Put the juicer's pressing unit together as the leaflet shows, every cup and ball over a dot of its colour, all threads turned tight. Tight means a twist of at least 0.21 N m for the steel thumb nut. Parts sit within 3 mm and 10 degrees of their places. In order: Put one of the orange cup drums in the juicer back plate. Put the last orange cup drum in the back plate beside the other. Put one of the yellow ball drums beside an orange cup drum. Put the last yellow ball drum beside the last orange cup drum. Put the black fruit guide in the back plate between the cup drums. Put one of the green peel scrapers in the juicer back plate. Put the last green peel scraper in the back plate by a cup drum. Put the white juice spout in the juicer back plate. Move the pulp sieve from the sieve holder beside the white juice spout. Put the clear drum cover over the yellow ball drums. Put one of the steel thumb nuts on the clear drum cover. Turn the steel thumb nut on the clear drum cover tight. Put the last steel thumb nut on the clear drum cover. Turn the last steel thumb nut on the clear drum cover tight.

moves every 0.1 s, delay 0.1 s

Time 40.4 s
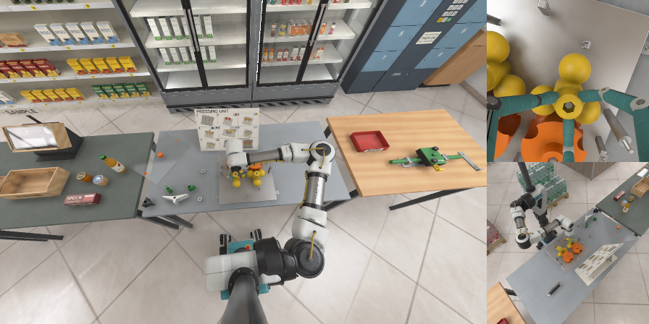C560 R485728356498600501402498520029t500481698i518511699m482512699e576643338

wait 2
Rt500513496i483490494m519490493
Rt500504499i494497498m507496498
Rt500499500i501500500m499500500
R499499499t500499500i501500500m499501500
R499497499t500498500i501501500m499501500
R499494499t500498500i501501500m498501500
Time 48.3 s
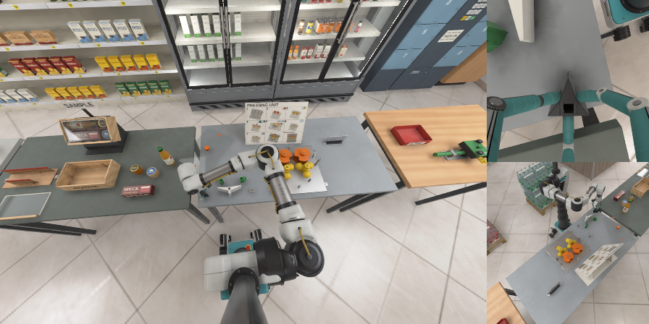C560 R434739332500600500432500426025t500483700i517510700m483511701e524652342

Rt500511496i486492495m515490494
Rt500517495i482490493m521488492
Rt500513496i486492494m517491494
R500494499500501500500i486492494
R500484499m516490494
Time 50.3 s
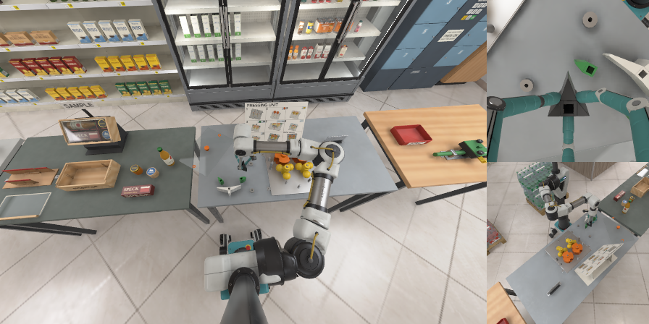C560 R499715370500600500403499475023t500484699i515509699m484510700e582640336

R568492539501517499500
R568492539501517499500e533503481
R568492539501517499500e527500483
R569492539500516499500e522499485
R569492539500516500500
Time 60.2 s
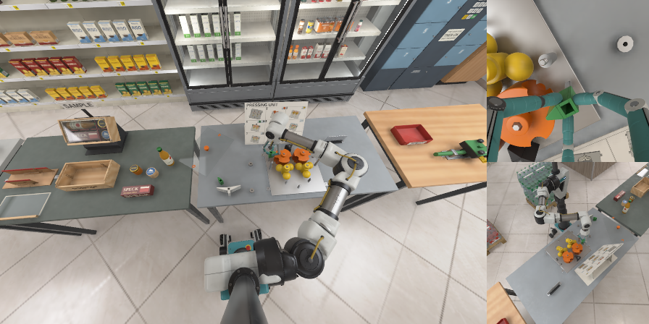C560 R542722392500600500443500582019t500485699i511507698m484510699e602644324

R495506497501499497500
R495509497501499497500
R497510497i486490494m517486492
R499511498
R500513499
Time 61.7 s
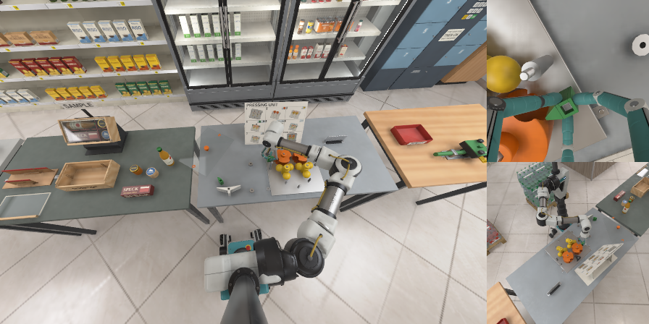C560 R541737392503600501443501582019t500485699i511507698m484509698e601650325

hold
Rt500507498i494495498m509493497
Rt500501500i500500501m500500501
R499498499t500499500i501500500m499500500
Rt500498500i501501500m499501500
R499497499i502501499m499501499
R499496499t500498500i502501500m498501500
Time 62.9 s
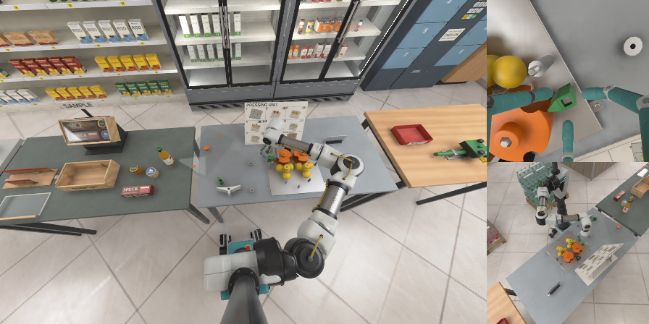C560 R539729391503600501443501582047t500470699i525514699m473516699e601647325

R443474471499497500500i501501501e480487512
R433488465499497500500e474490516
R428498463500497501500
R428504462500497501500
R427505462500497501500
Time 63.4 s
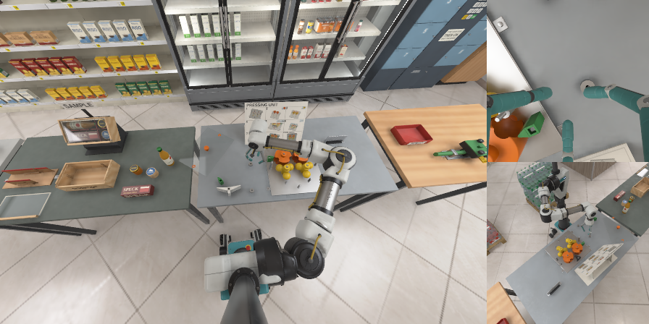C560 R514721379503600501439501579048t500470699i526515700m474515699e592641330

R427506462499497501500e458500519
R427506462499497501500
R428506462500497501500
R428506462500497502500
R431507464500497502500
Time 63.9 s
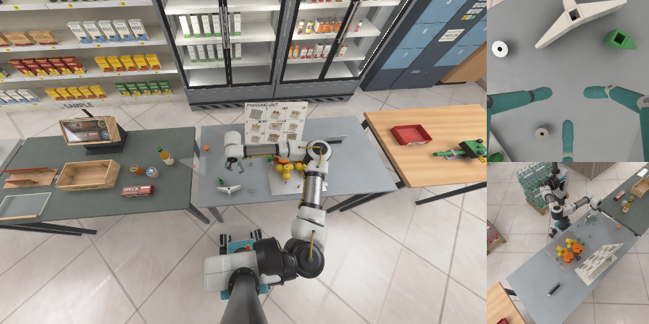C560 R483725363502600500436501577048t500470699i526515700m474515699e572642339

R437508467e450504509
R450511473500498501500
R468516482
R484516491500499501500
hold
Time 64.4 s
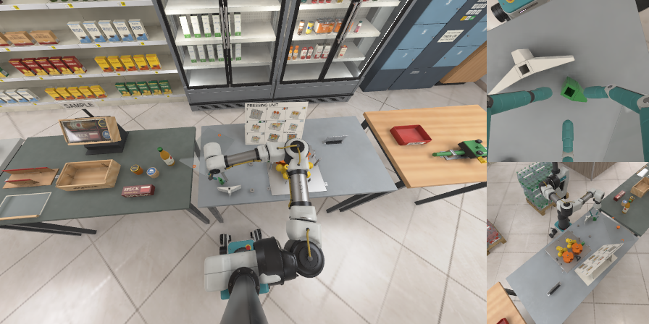C560 R462730353501600500433501575048t500470699i526515700m474515699e553645344

R499503499
hold
hold
hold
R499507499500499500500t500504501i496497500m503498501
R498515499
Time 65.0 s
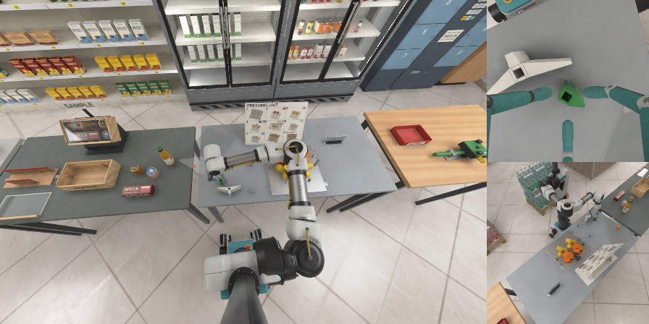C560 R461732352500600500433500574048t500470699i526515700m474515699e552647344

R498521499t500505500i496497500m504498500
R498520499t500506500i495498500m505497500
R499513499t500506500i495498500m505497500
Rt500505500i495498500m504498500
Rt500506500i496497500m505497500
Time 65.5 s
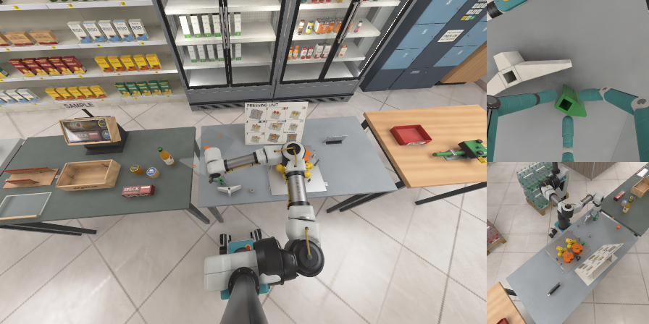C560 R461739352500600500432500574032t500478700i519511700m480511700e551651344

Rt500506500i496497500m505497500
Rt500506500i496497500
Rt500503499i496498499m503498499
Rt500508497i489494496m511494496
Rt500513495i482490493m518490493
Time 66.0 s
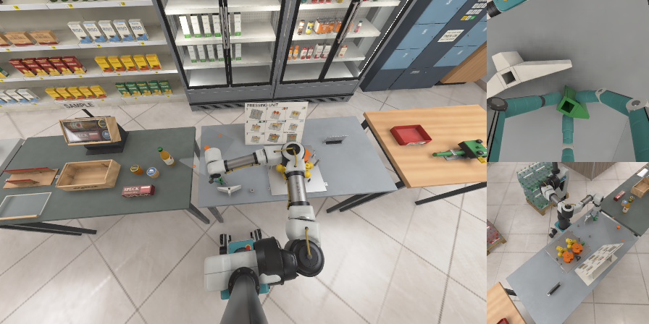C560 R461740352500600500432500574023t500484700i516509700m483510700e551651344

Rt500515495i480489492m520489492
Rt500513495
R500494499m520490492
R500484499500499500500
R508472503500497500500t500511496i480490492
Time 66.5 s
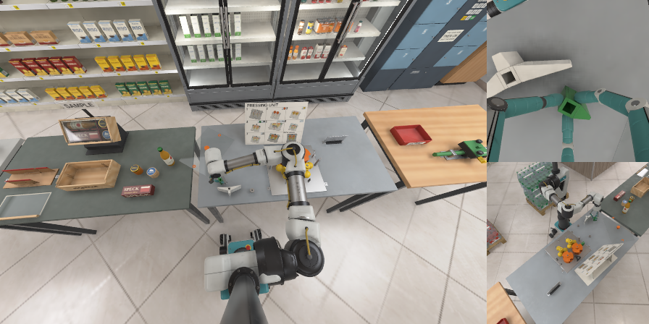C560 R461740352500600500433500574019t500487698i514508699m485509699e551651344

R521463511500495500500
R539463520500492500500e539478494
R554470529500490500500
R564478534500489499500
R568484536500489499500
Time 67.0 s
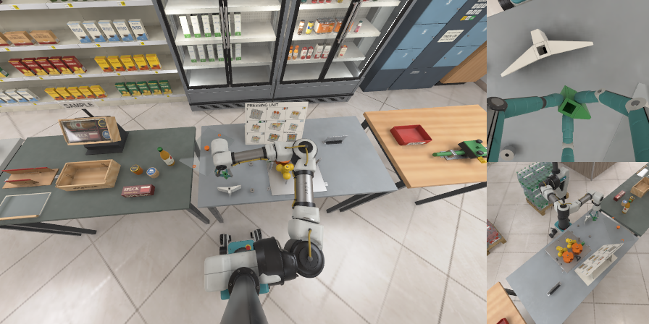C560 R472726358500600500427500568019t500487698i514508699m485509699e563644342

R569486537500488499500i479491492m521490492e553496483
R569487536500488500500e551498481
R570488536500488500500e547499480
R570488534500488499500e544499479
R572487532500488499500e541498479
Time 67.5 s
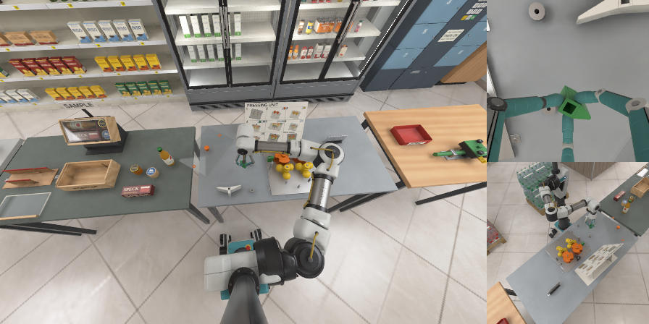C560 R502720374499600500416499554019t500487698i514508699m485509699e585642334

R572487530500488499500
R574488527500488499500t500510497i479491491m522491492
R575488524501488499500
R575487521501488499500e532502476
R576487518500488499500e529500476
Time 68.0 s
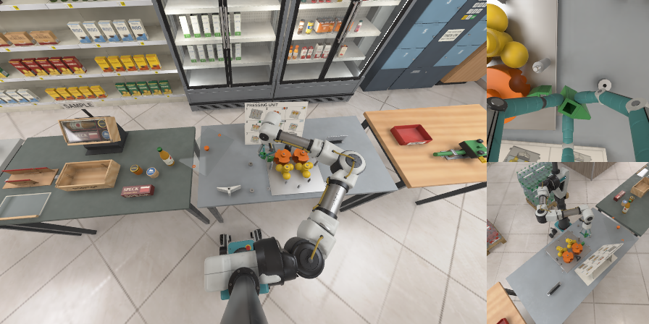C561 R534716387500600500408500538019t500487698i514508699m485509699e601642324

R577487516500488499500e527499476
R578487514500488500500e525501477
R578487511501488500500i478492492m522492492e524503477
R578487508501488499500e521503479
R578488506500488499500e517502482
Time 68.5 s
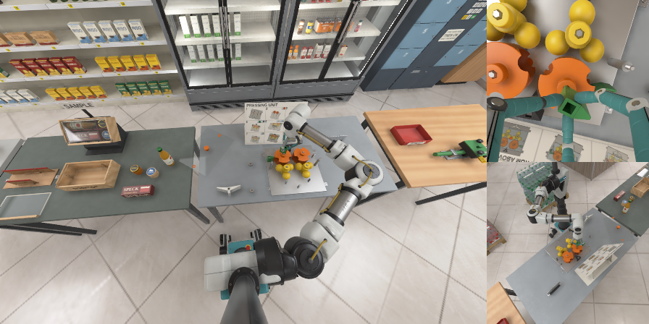C560 R567711395499600500402499521019t500487698i514508699m485509699e613642314

R579488505500488499500e514501485
R578493505500488499500e511502487
R578500505500488499500e508504490
R571513505501489499500e506507494
R559529504501490499500t500509498i479493492m522493492
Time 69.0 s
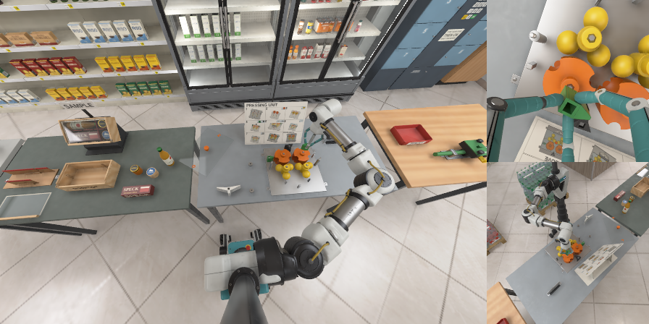C560 R601708398500600499400500503019t500487698i514509699m485509699e619643307

R541538502501492499500
R522537500500495499500
R509527499
hold
R499504498
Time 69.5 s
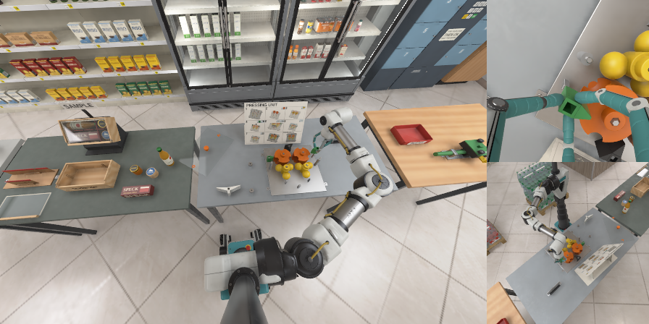C560 R618721399500600499400500493019t500488699i514509699m485510699e619648306

hold
hold
hold
R500503499500500497500t500509497i478494492
R501507500500501495500
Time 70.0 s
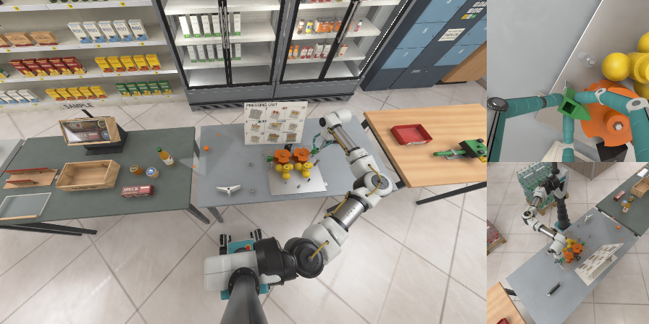C560 R619723399500600500400500493019t500487699i514509699m485509699e620648306

R501510500500501495500
R500512499
R499514499
R498516499499500499500
R496520499
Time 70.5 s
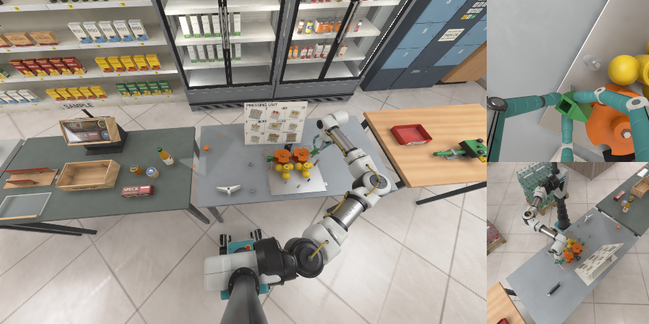C560 R620726399505600500400505494019t500485700i514506698m485507698e620649307

R495525499
R496531499t500515494i482493494m518493494
R497528499500500500500
R496517499
R495508498
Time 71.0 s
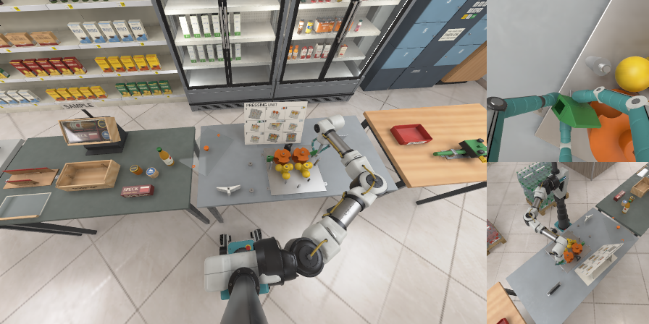C560 R620735399505600499400505494017t500486699i515504697m485504698e618652307

Ri487496496m513496496
hold
Rm512498496
Ri487498496
R498500499500500501500
R499497499500501502500
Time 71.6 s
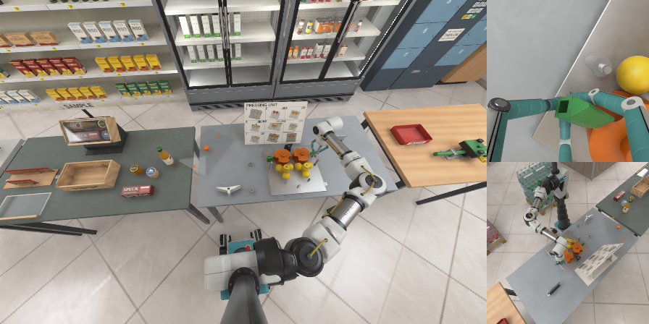C560 R620737399506600499400506494003t500495696i508501696m491501696e619653307

R499495499501501503500
R499494499501501504500e500498500
R499494499501502505500t500502500i489499497m510499498e499497501
R499494499501502505500t500504499i488497496m512497496
R499495499502503507500
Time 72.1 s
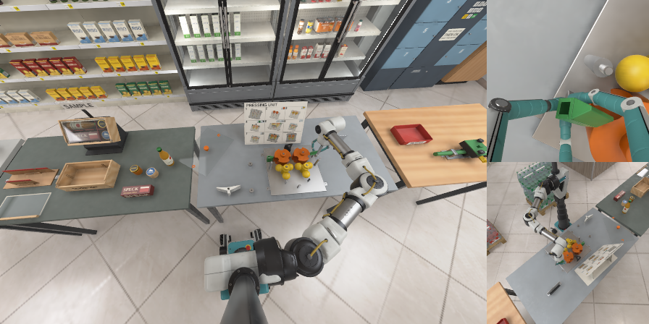C560 R620736399501600500400501495002t500496695i509501696m491502696e619653306

R500495499502503510500i487497495
R502497498503505513500t500499501i495501499m503500500
R503498498503506517500i496500500
R504497497504507519500t500494503i503504503m496504503
R504497497504508522500t500498503i500502503m500501503
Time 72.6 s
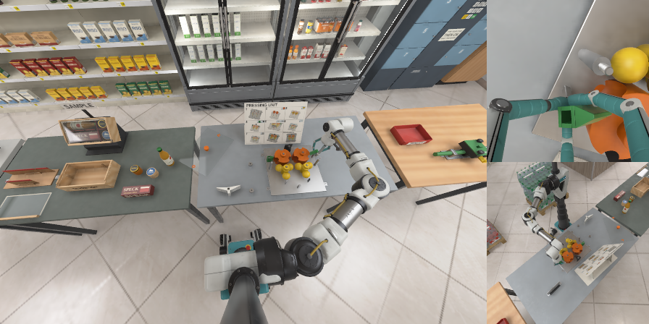C561 R620735399485599503401485501000t500495696i507502697m493503697e621653304

R504497498504509523500i498501501
R503497498504509523500t500503501i496498501m503498501
R501498498503506516500t500505500i495498500m505497500
Rt500501500i496498500m505497500
Rt500506498i494497497m507497497
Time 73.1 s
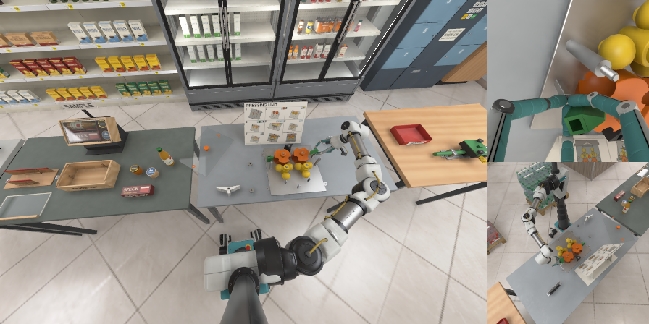C560 R620734400456589512411455511001t500492700i506503700m494503700e622656303

Rt500512495i488493494m513493494
Rt500513495i487493494m513493494
R498498498t500514495i488492494m511492494
Rt500514495i488491494m512492493
Rt500515495i487491493m513491493
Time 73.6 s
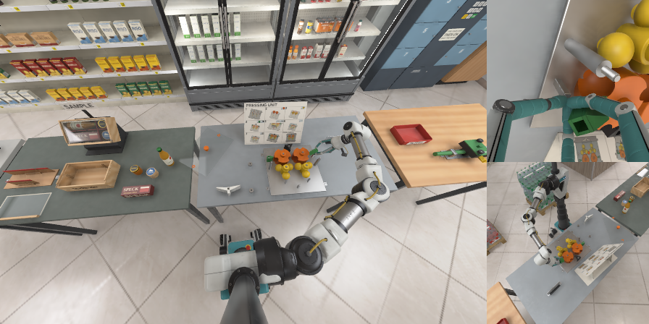C560 R619734400454588513412453511000t500494699i502502699m497502699e622656303

Rt500515494i487490492m514490492
Rt500516493i486489491m514489491
R498498498500500499500t500509496i494493495m506493495
R497497498500500496500t500504499i501497499m499497499
R496496498499501493500t500503499i501497500
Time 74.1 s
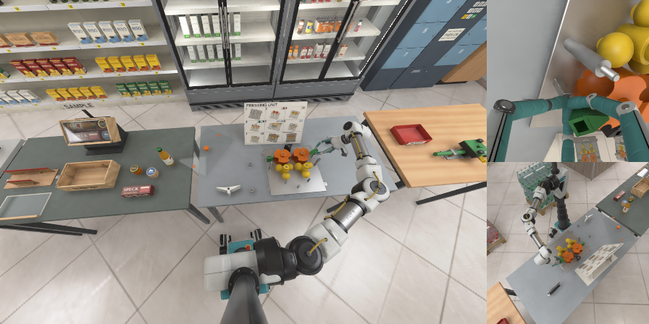C560 R619734400455588513412453511000t500495699i503502698m496502698e622656303

R495496498499501490500i501497500m500497500
R494496499498501488500t500498500i508502501m492502501
R493496499498501487500t500502500i504499501m496499501
R493496499499501489500t500503500i504500501m497499501
R495497499499501493500i501501501m500500501
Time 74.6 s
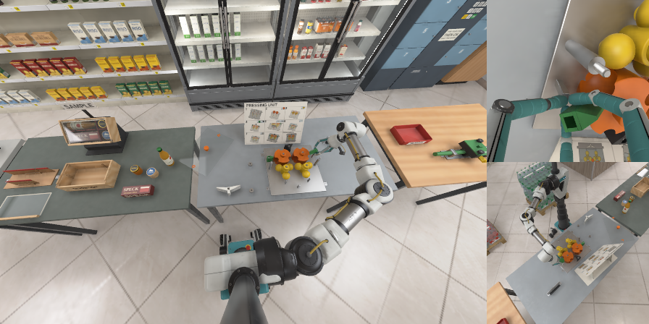C560 R619734400468594511407466513006t500493699i510503699m490503699e623655300

Rt500502500i499501500m502500500
R499498499500500499500i497500500m504500500
Ri497500500
Rt500501500i496500500m504499500
Ri496499500m505498499
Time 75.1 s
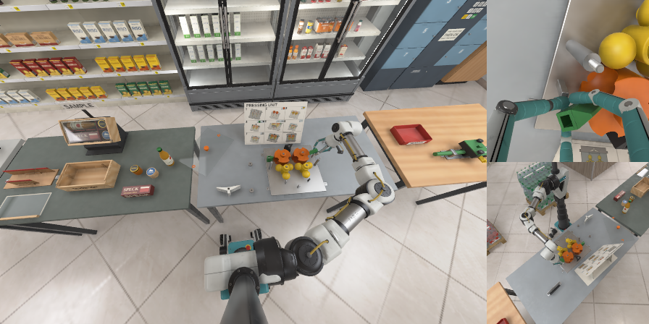C560 R618734400473596511405472514003t500496700i510503700m491503700e624654300

Ri495499500
Rt500502500i495498500
R499498497t500505498i494498497m506497497
Rt500506498i493497497m508496497
hold
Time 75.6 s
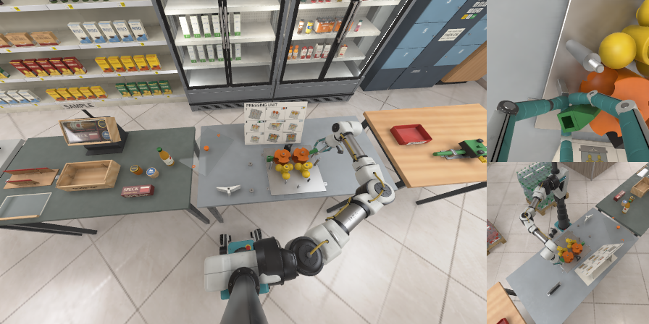C560 R619734400473596511405472514001t500496700i508502701m492502700e624654300

Rt500505498
Ri494497497
hold
Rt500495500i504503499m497502499
Rm496503499
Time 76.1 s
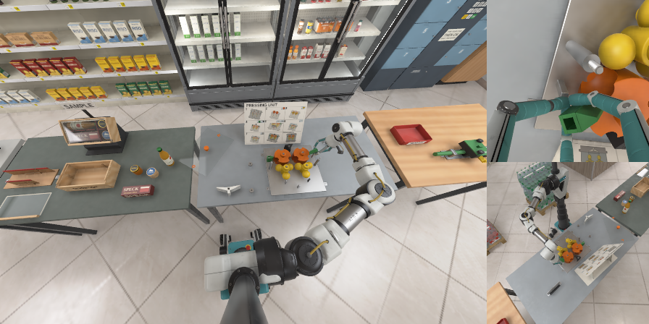C560 R619733400473596511405472514000t500497699i507503700m493502700e624654300

Rt500495500i504503499m496503499
Ri505503500m496504499
Ri506504500m495504500
Ri506504500m495504500
Ri506504500m494504500
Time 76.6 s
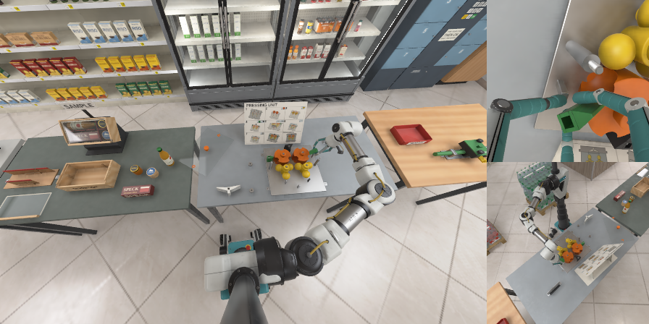C560 R619733400473596511405472514014t500491699i514507699m487507699e624654300

Ri506505501m494504501
Ri507505501m494504501
Rm493504501
Rm494504500
hold
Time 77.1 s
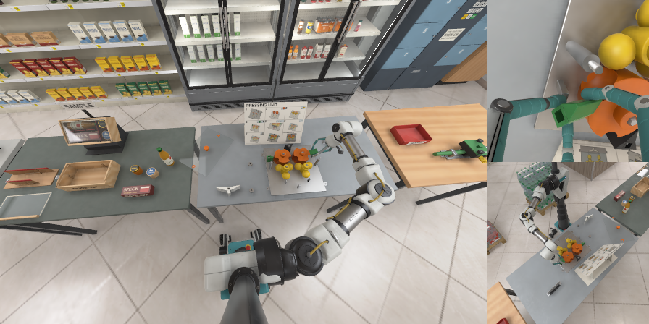C560 R619733400473596511405472514029t500491699i524514700m477513700e624654300

hold
hold
hold
Rm504498500
hold
Rm503498500
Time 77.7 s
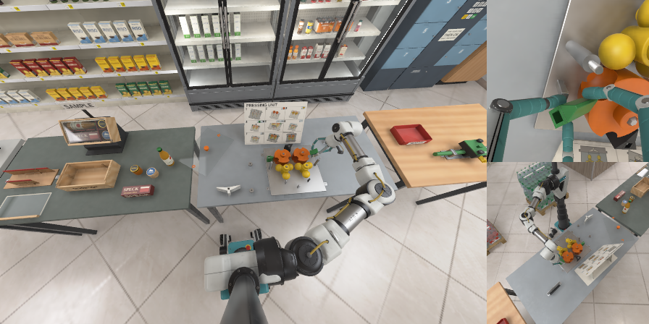C560 R619733400473596511405472514033t500491699i525514700m474515700e624654300

Rm504498499
Rt500501500m505497499
Ri500501500m507496499
Rm507496499
Rt500501500
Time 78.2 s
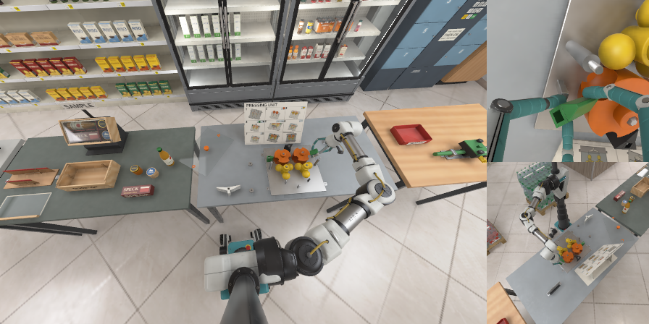C560 R619733400473596511405472514030t500491700i526514700m478513699e624654300

Ri498501499m503500499
hold
hold
R500495499
R502491499
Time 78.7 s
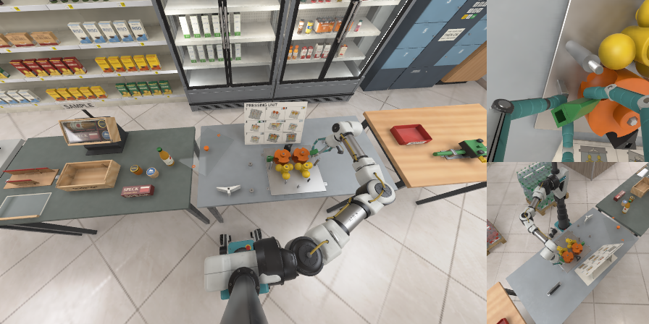C560 R619733400473596511405472514028t500492700i525515699m480512699e624654300

R504487498
R508486498
R514486497
R520487496
R525490494
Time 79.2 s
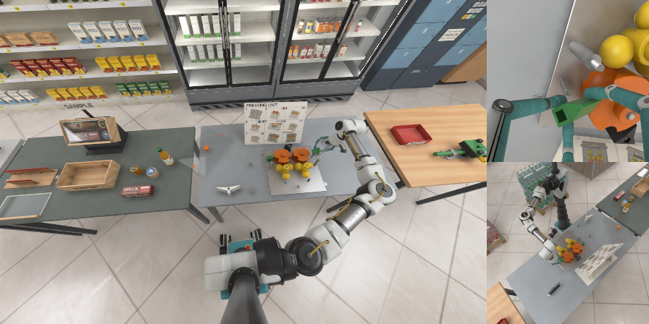C560 R622729399473596511405472514028t500492700i525516699m480512699e624653300

R529494491
R530498487
R529501483
R527503479500500499500
R525504477e506500491
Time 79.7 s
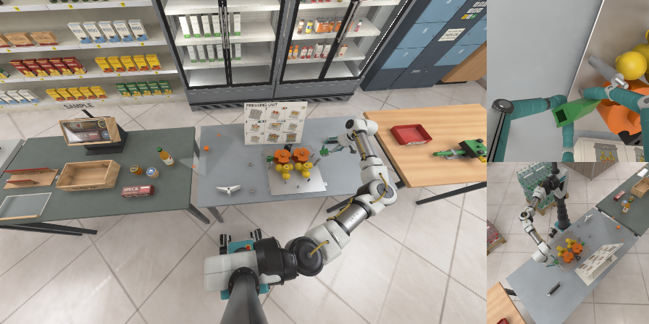C560 R634728396473596511405472513028t500492700i525516699m480512699e625653299

R523505476
R523506475
R522506474
R521507473
R520509474
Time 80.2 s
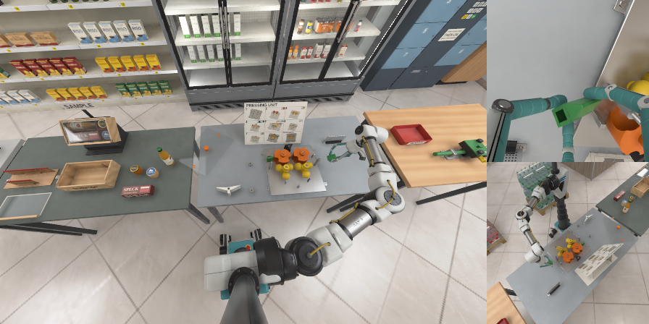C560 R645731386474596511405473513028t500492700i525516699m480512699e629653291

R520511475
R518513477
R516515480
R511516485
R506514490
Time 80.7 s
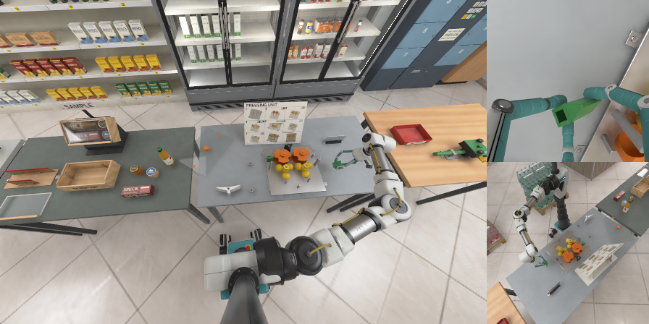C560 R653737376474596511405472513028t500492700i525516699m480512699e632655285

R502509495500500500500
hold
hold
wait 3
R497498498
hold
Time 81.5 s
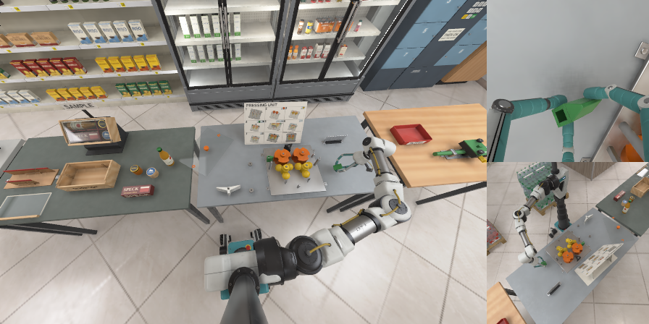C560 R655741374474596511405472514028t500492700i525516699m480512699e632656284

hold
hold
R498500498500500499500
R497502498500500497500
R495504498500500493500
R494505498500500490500
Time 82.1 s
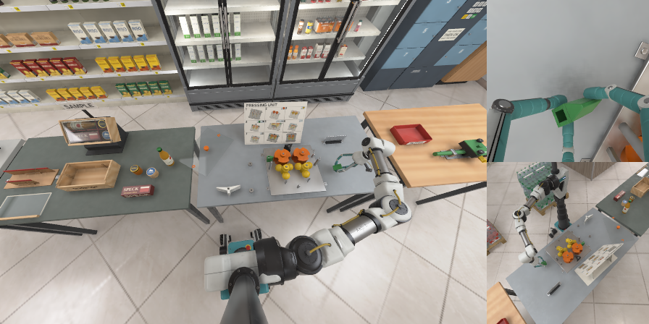C560 R655741374475596511405473513028t500492700i525516699m480512699e632656283

R493504498500500486500
R491502499500500484500
R490500499500500481500
R489498499500500480500t500499500i500498501m494503501
R489498499500500479500i500497502m490504502
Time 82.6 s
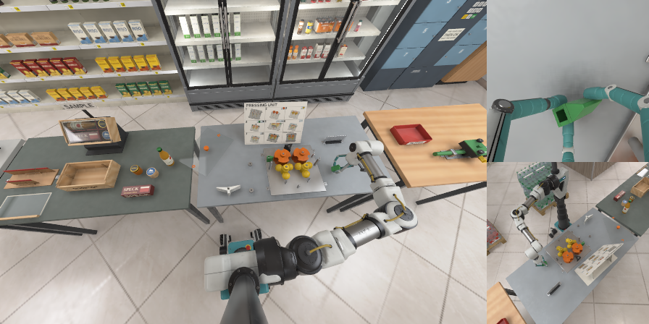C560 R654744374495599510401493514028t500492700i525516699m480512699e634655278

R489498499500500479500i500497501m491503502
R489498499500500479500i499500500m499500500
R490498499500500482500i500501499m504498499
Rm505498499
R496499499500500495500
